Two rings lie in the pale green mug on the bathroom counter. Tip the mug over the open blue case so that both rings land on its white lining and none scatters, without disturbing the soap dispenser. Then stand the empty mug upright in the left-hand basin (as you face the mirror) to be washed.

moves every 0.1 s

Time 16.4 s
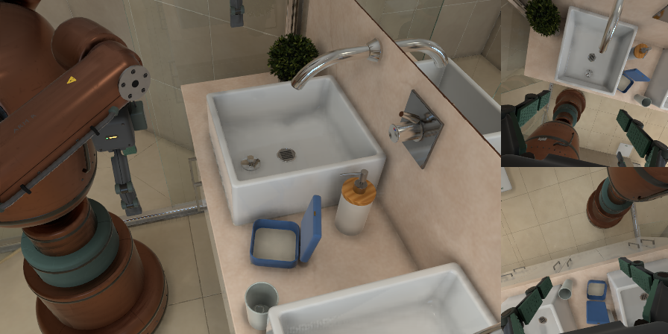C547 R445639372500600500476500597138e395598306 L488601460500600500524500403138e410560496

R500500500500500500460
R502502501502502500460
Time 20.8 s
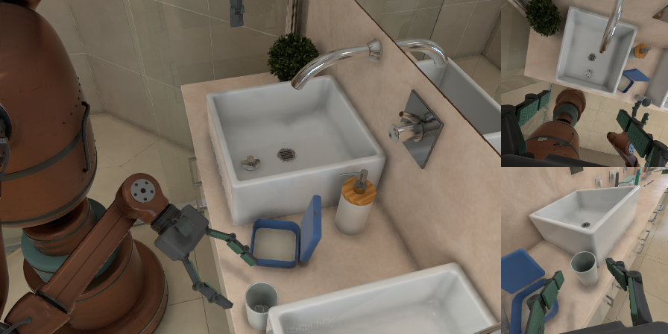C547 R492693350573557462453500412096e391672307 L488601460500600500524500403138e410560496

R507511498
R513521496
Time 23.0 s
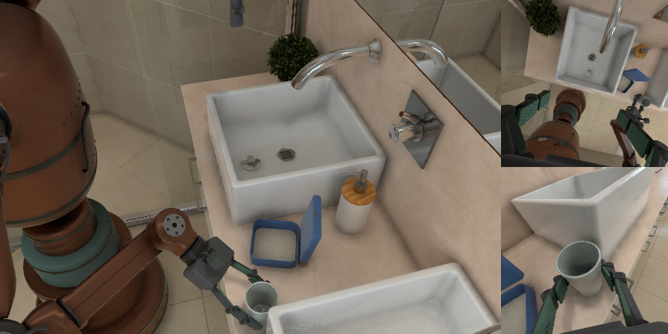C547 R504714345573557462453500412065e391678311 L488601460500600500524500403138e410560496

hold
hold
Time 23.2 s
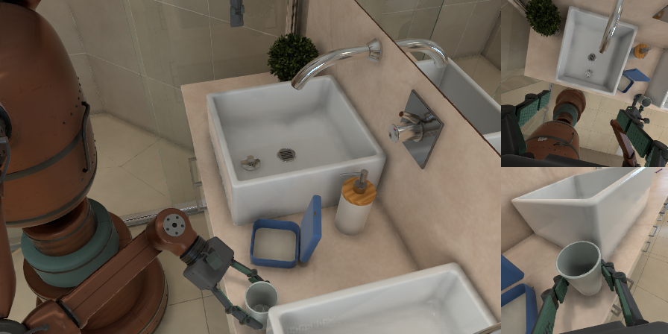C547 R504714345573557462453500412064e391678311 L488601460500600500524500403138e410560496

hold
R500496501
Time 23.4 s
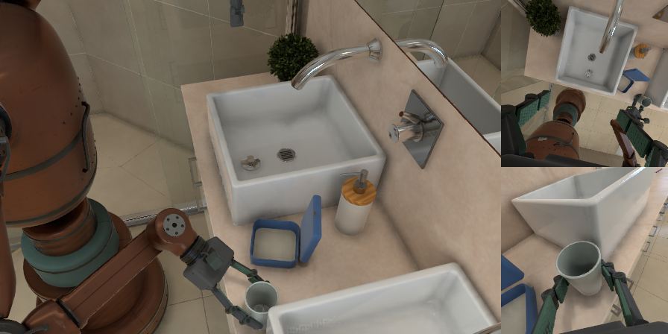C547 R504714345573557462453500412064e391678311 L488601460500600500524500403138e410560496

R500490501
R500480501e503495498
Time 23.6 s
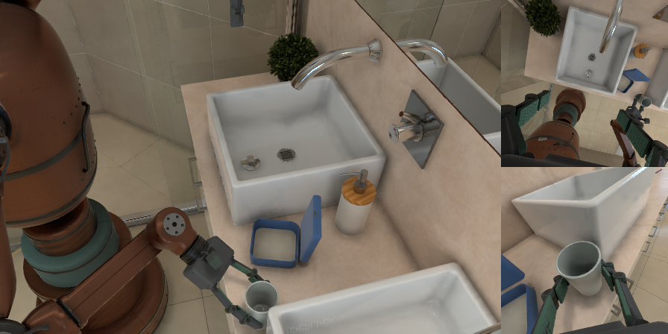C547 R504712345573557462453500412064e392678311 L488601460500600500524500403138e410560496

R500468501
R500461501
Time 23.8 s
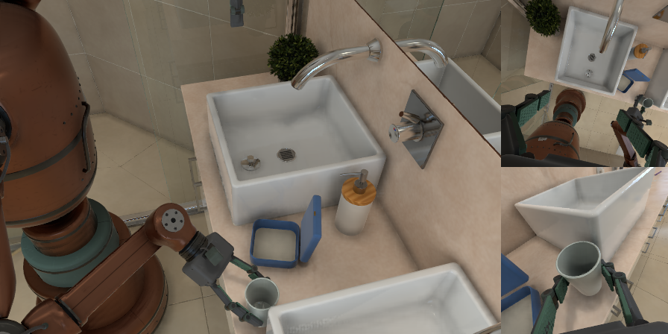C547 R505708345573557462453500412065e392677310 L488601460500600500524500403138e410560496

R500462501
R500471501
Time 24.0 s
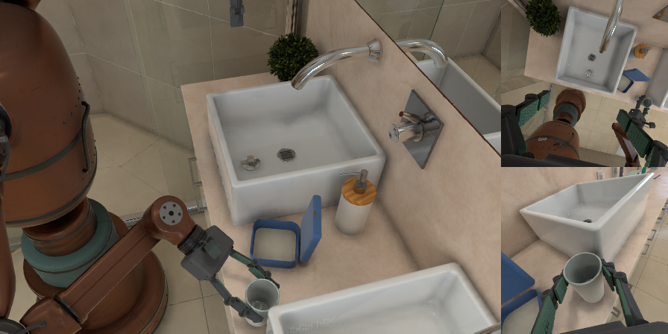C547 R505702345573557462453500411067e393675309 L488601460500600500524500403138e410560496

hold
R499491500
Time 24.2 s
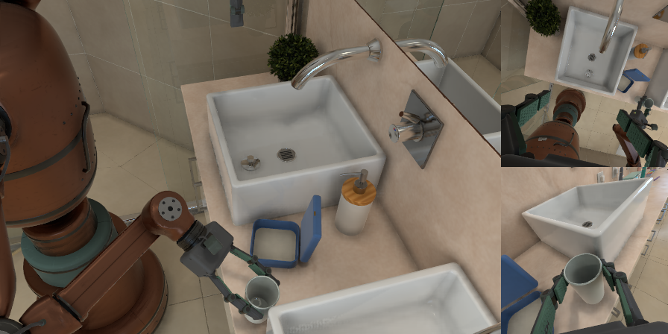C547 R505700346572557462453500412067e394673309 L488601460500600500524500403138e410560496

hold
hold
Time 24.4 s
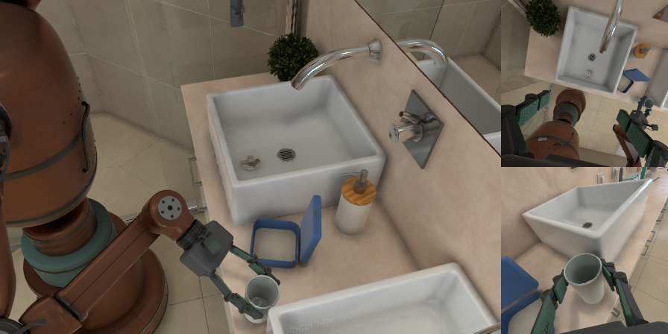C547 R505699345573557462453500412067e394673309 L488601460500600500524500403138e410560496

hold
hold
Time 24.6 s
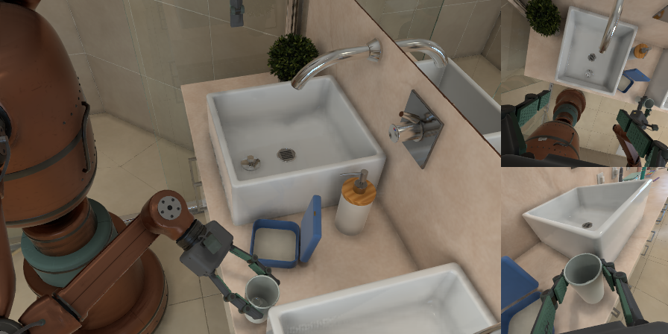C547 R504699345573557462453500412067e394672309 L488601460500600500524500403138e410560496

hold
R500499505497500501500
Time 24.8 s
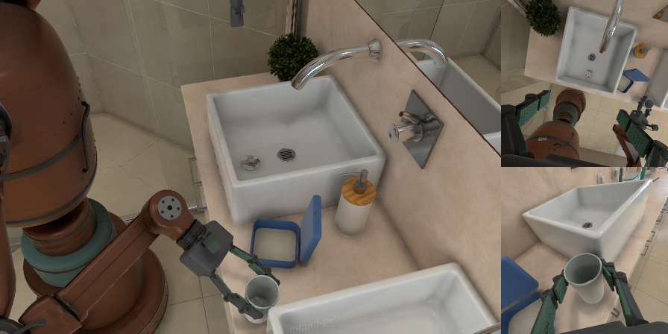C547 R504699345573557462453500412066e394672309 L488601460500600500524500403138e410560496

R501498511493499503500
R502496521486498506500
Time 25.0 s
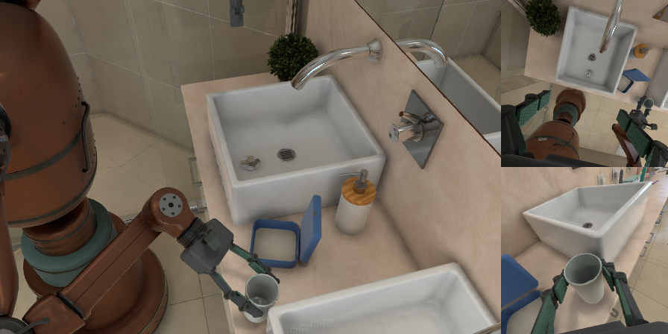C547 R505699347572557460454496411066e396673309 L488601460500600500524500403138e410560496

R504495530480496509500
R504495537474495510500
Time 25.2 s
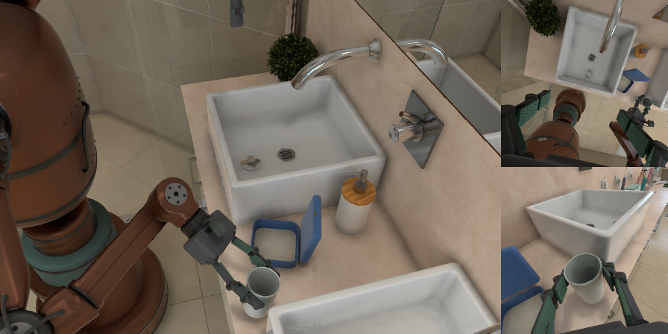C547 R505698351570555455456484412066e402673312 L488601460500600500524500403138e410560496

R505496541470493509500
R504496541467491507500
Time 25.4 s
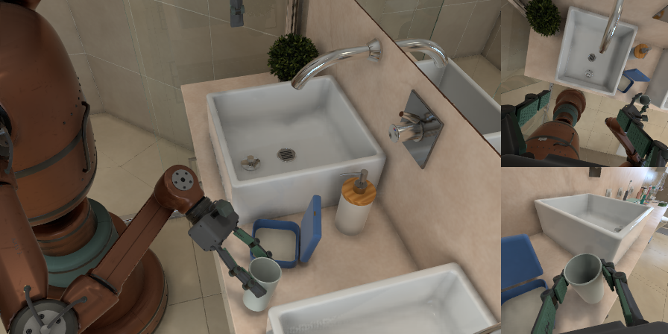C547 R506698357569551449460468414066e410674317 L488601460500600500524500403138e410560496

R503497538466490505500
R500498534466488503500
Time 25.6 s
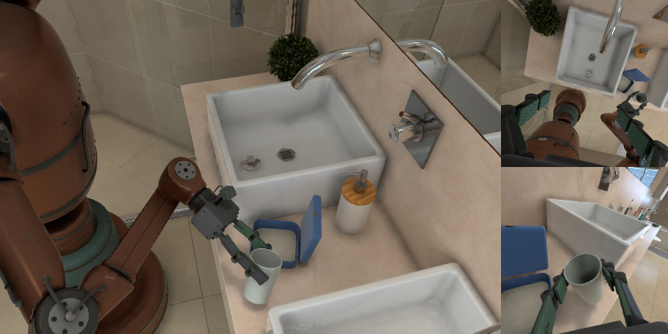C547 R506698362570545445464456418066e417675322 L488601460500600500524500403138e410560496

R499499531466487502500
R497501527466485501500
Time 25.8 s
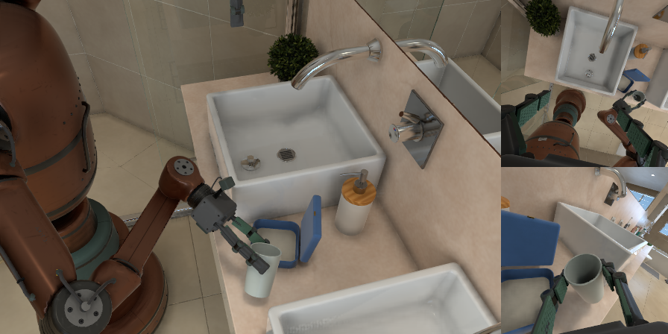C547 R506698367573536442470441425066e421675325 L488601460500600500524500403138e410560496

R497501524467484500500
R498502520467483499500
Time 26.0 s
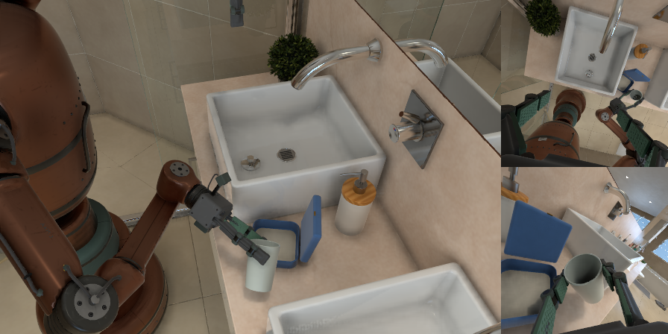C547 R506698371579523443477426437066e424675327 L488601460500600500524500403138e410560496

R500502518468482500500
R502502515468481501500
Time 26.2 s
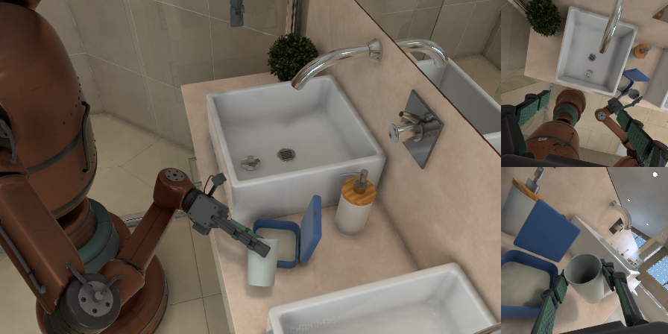C547 R506698374584514448482416449066e425673327 L488601460500600500524500403138e410560496

R505502514469480503500
R508502511469480506500
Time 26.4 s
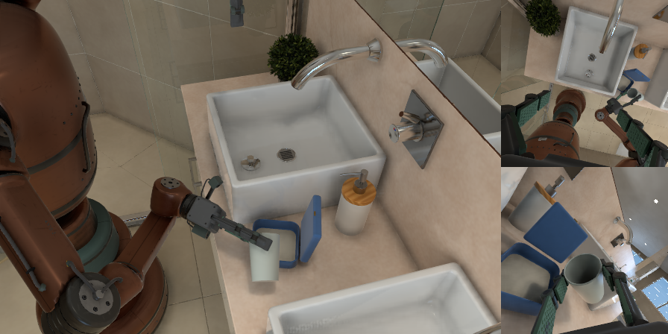C547 R507699376589507455488408462066e425671325 L488601460500600500524500403138e410560496

R512502510470480508500
R514502508470481510500
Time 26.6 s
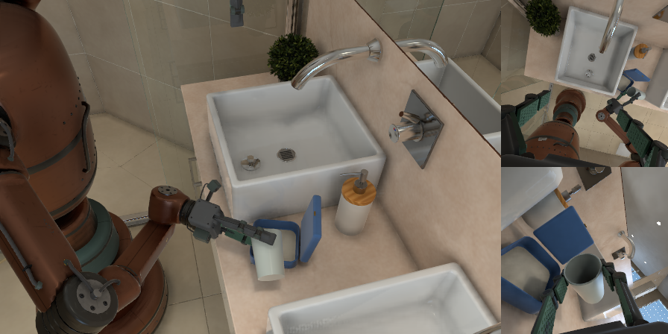C547 R508699377592504461493404472066e426667323 L488601460500600500524500403138e410560496

R515503508471482511500
R514503508471483512500
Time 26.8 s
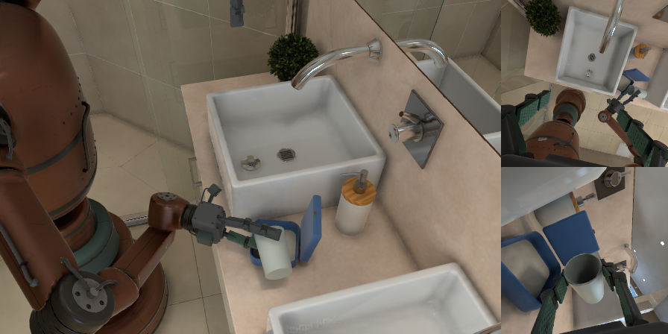C547 R511700379596504472502400491066e426662321 L488601460500600500524500403138e410560496

R511504508472485512500
R508504508474488511500
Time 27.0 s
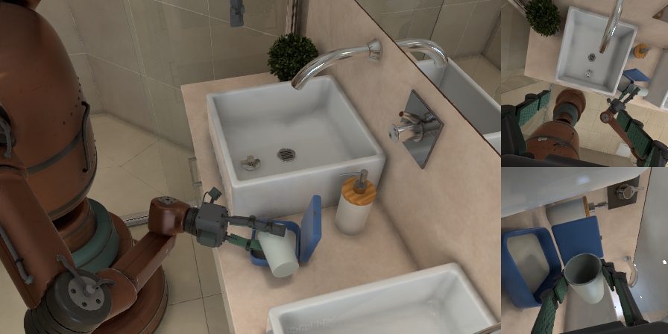C547 R513700380597507479509401506066e426657319 L488601460500600500524500403138e410560496

R505504508476491510500
R502503508478493507500
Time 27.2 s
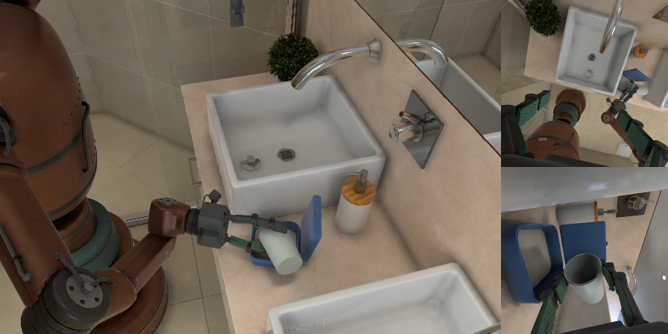C547 R514701381598509482512402516066e427654319 L488601460500600500524500403138e410560496

R501502507480494504500
R499501505482495501500
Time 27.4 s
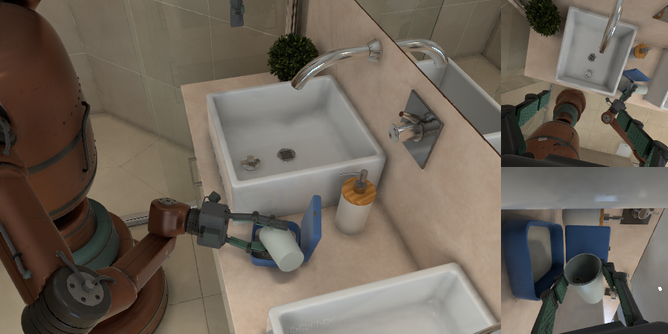C547 R514702382598510484514406530066e427653319 L488601460500600500524500403138e410560496

R499499504484494498500
R499498502485494496500
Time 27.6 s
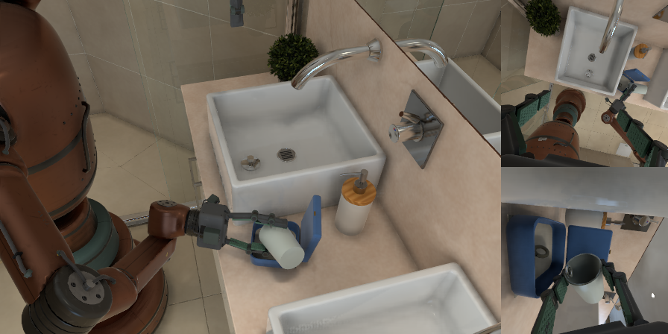C547 R514702383599508486513408538066e427653319 L488601460500600500524500403138e410560496

R500496501487493493500
R501495500488493492500
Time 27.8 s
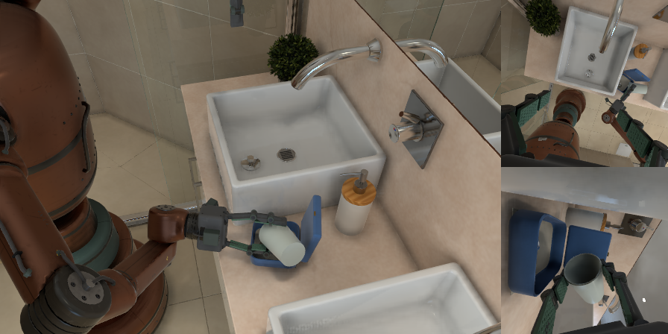C547 R514701383599504490508411545066e427652319 L488601460500600500524500403138e410560496

R501495499488492490500
R500495498489493490500
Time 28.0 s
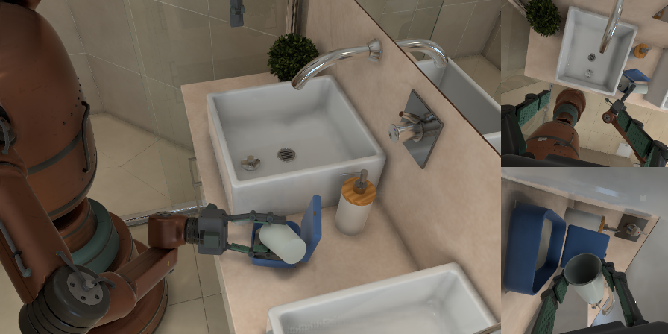C547 R514700383600498494502414550066e427652318 L488601460500600500524500403138e410560496

R500496498489493490500
R499497499491495491500
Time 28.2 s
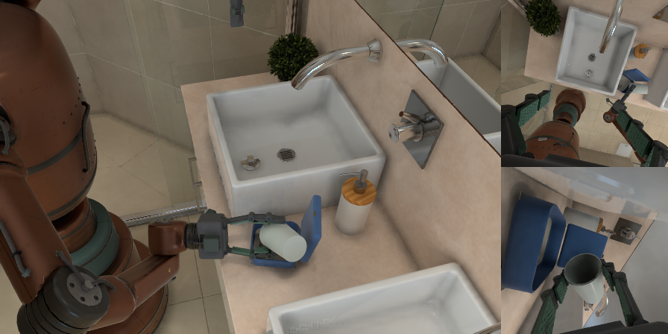C547 R514700382600493497495417555066e427652318 L488601460500600500524500403138e410560496

R499498500493496493500
hold
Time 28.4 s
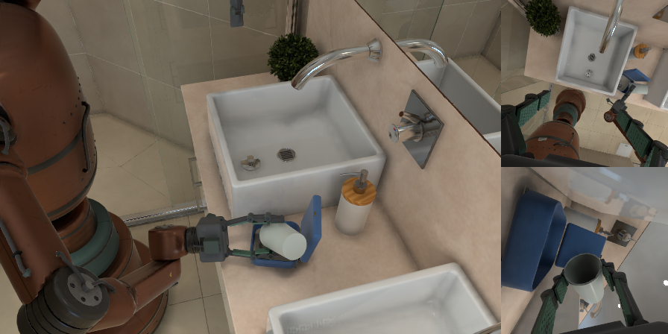C547 R514700382599489500491419558066e427652318 L488601460500600500524500403138e410560496

hold
hold
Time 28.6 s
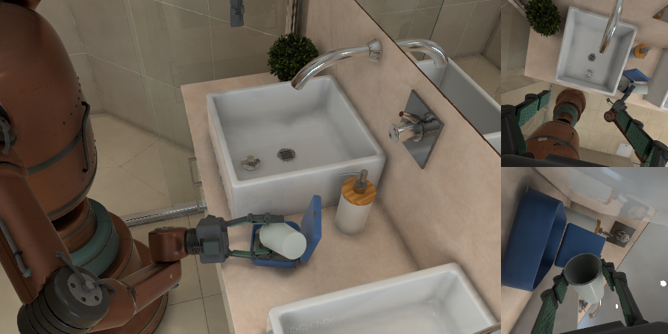C547 R514700382599488500490420558066e427652318 L488601460500600500524500403138e410560496

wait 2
R499494502503500500500
R499488505508501501500
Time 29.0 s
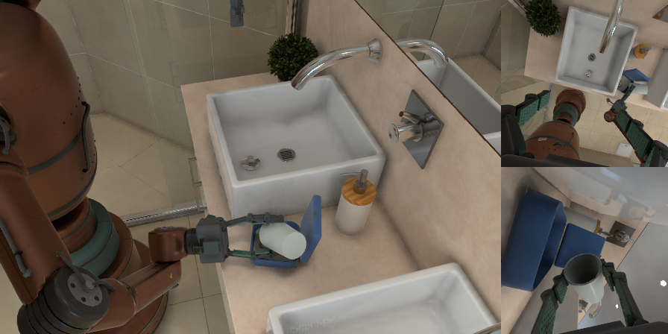C547 R514699382599488500490419557066e427652318 L488601460500600500524500403138e410560496

R498477511516502503500
R499467517523503506500
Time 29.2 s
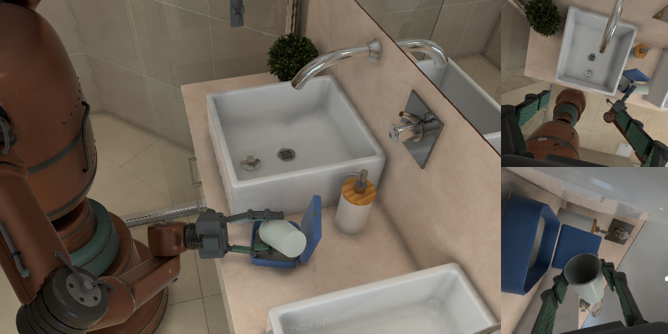C547 R514696384599490498492414551066e426652318 L488601460500600500524500403138e410560496

R501456526530504508500
R504449532534504510500
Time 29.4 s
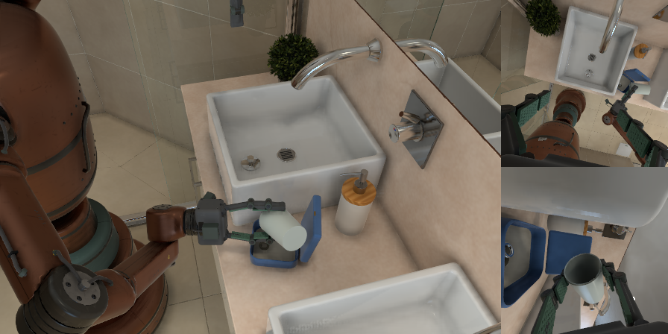C547 R514690387600495495497407536066e427650318 L488601460500600500524500403138e410560496

R507447539536504512500e516486509
R510448544536503514500
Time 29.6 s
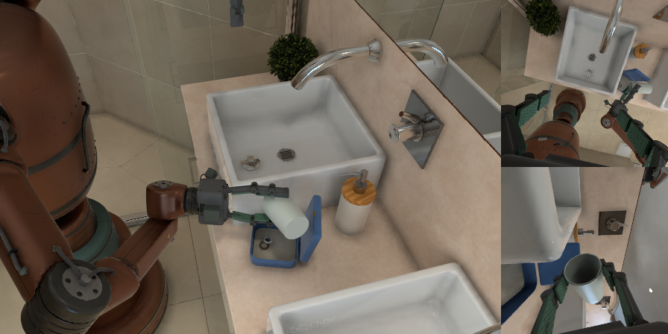C547 R515682393600503492504402518066e429649319 L488601460500600500524500403138e410560496

R514452550536501516500
R516456554536499517500
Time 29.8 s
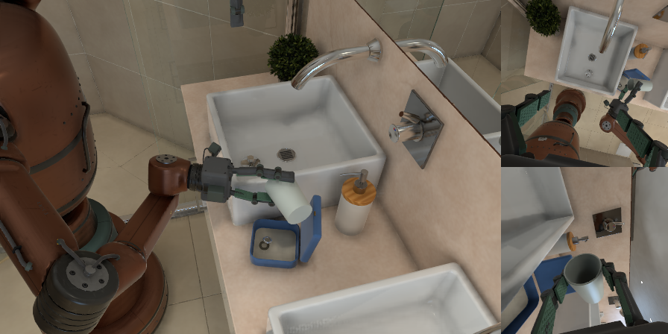C547 R518675400599513493513401499066e432646321 L488601460500600500524500403138e410560496

R519462557535498518500
R520467559535496519500
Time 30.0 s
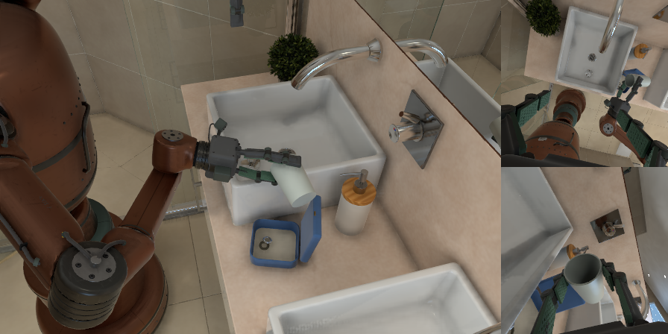C547 R521669409597524497523405480066e436645324 L488601460500600500524500403138e410560496

R522473561534494520500
R523479564534493521500
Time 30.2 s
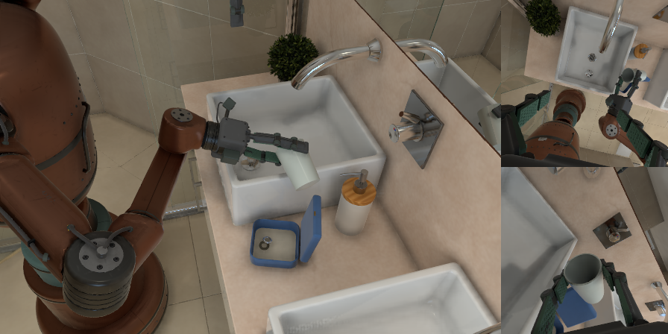C547 R524665418594534505533413465066e440643328 L488601460500600500524500403138e410560496

R525486564534491521500
R526494565534490522500
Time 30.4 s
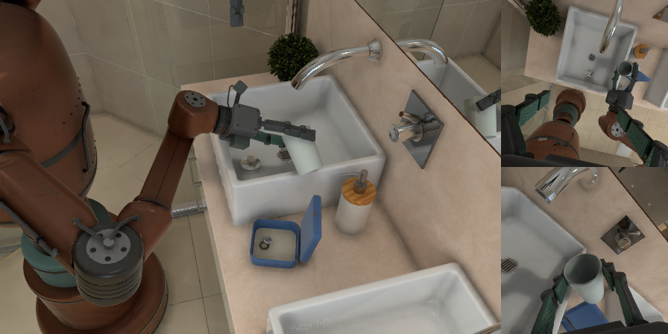C547 R528663428589543515544425452066e443642332 L488601460500600500524500403138e410560496

R528503563534488522500
R529511562533488522500
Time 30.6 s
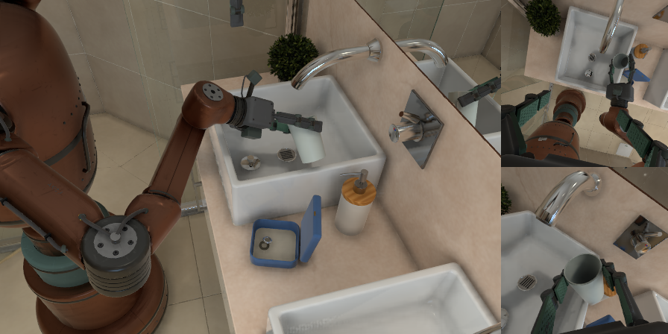C547 R532664438582549529556440443066e446643335 L488601460500600500524500403138e410560496

R531519562532487521500
R532524562531487521500
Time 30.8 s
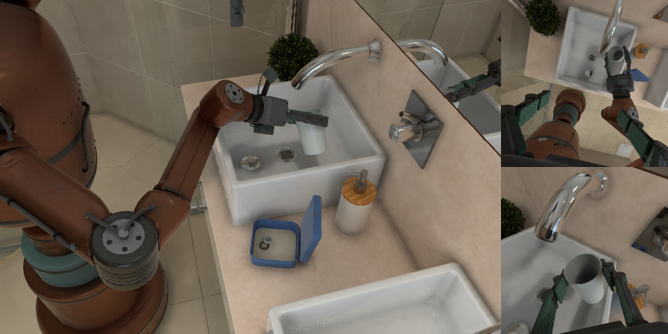C547 R537667447574552543566457438066e448644339 L488601460500600500524500403138e410560496

R533530562530488520500
R532536560528489519500e516525540
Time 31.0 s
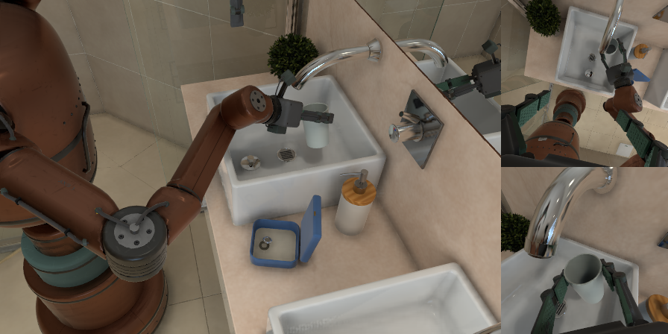C547 R542671457565552556574475438066e451647344 L488601460500600500524500403138e410560496

R528546552523491516500e514525540
R522553542518493512500e512516534
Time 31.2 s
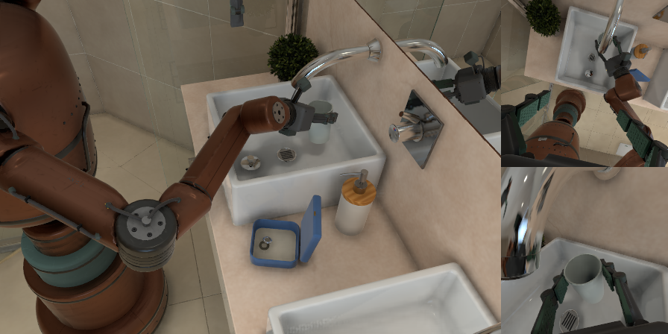C547 R546677465557550565579490440066e453651350 L488601460500600500524500403138e410560496

R515555528511496508500e509507525
R509552515506498505500e507498516
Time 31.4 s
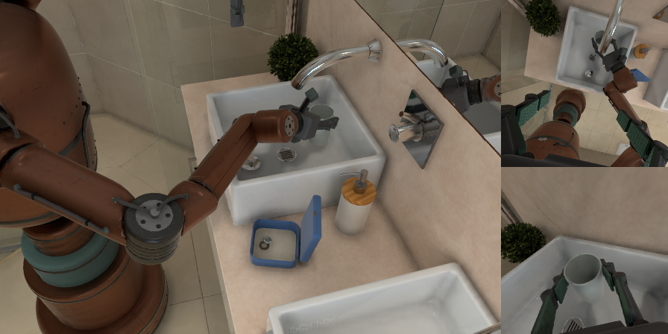C547 R548686470553548570581497441066e455652355 L488601460500600500524500403138e410560496

R505544506e505498511
R502537501e502502507 L499500500
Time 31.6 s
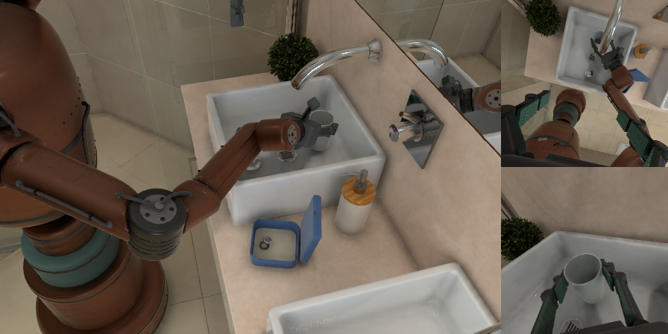C547 R549691471552548571581499441066e456652357 L488601460500600500524500403138e410560496

R501528500
R500519500
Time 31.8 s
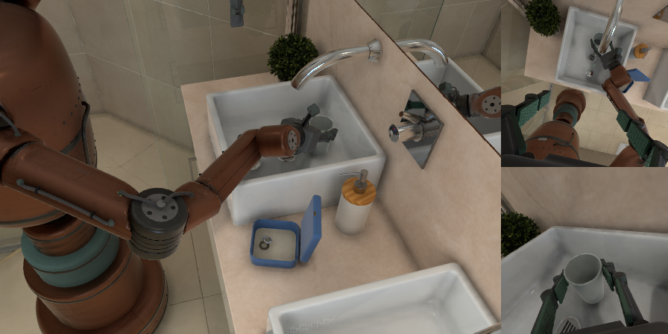C547 R550697471552548571581499441066e456653358 L488601460500600500524500403138e410560496

R499512500
R499506499500500500500
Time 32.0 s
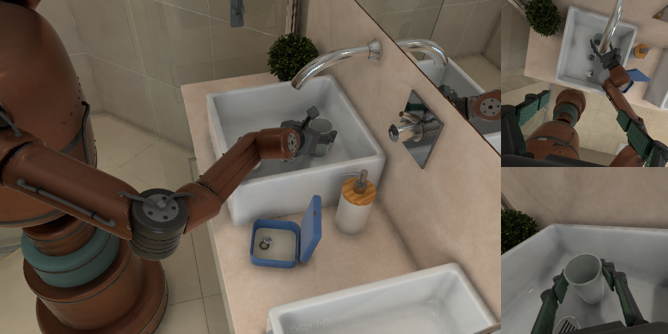C547 R549698471552548571581499441066e456654358 L488601460500600500524500403138e410560496

hold
hold
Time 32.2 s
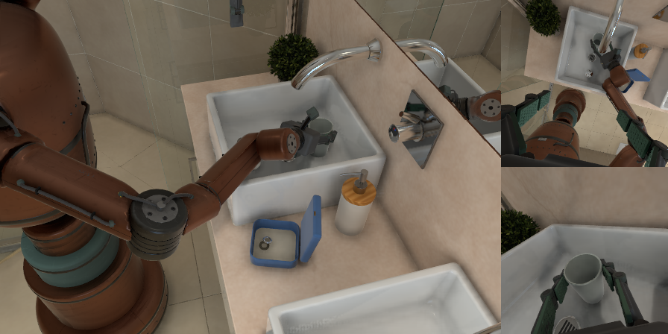C547 R549698471552548571581500441066e456654358 L488601460500600500524500403138e410560496

hold
R500503499500500500524
hold
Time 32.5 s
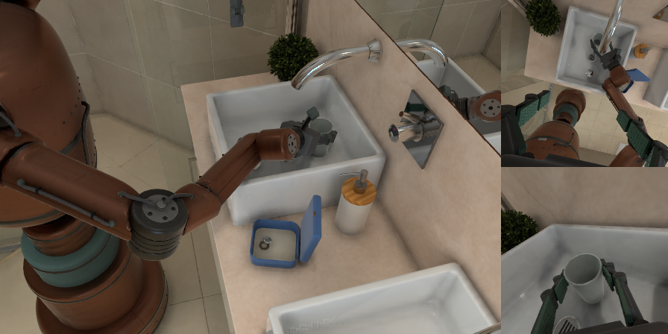C547 R549698471552548571581500441066e456654358 L488601460500600500524500403138e410560496

hold
hold
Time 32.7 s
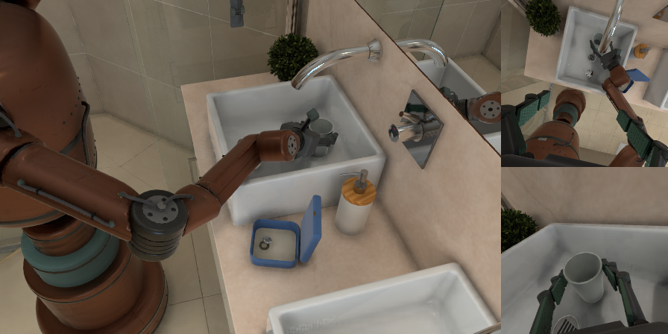C547 R550699471552548571581500441078e456654358 L488601460500600500524500403138e410560496

hold
hold
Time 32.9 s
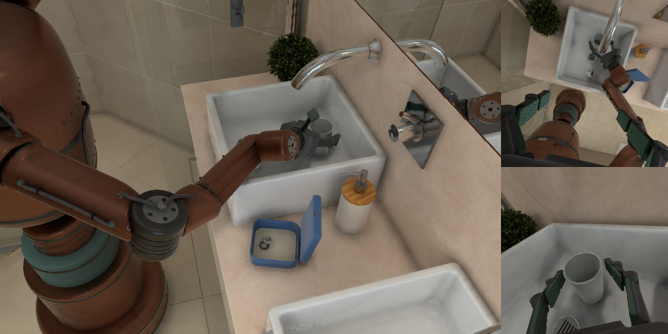C547 R550699471552548571581500441090e456654358 L488601460500600500524500403138e410560496

R499498500
R498492498499500501500
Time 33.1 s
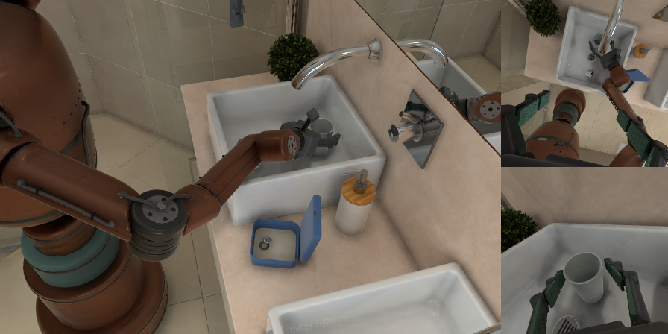C547 R549699471552548571581500441090e456654358 L488601460500600500524500403138e410560496

R496483496
R493470489498500501500
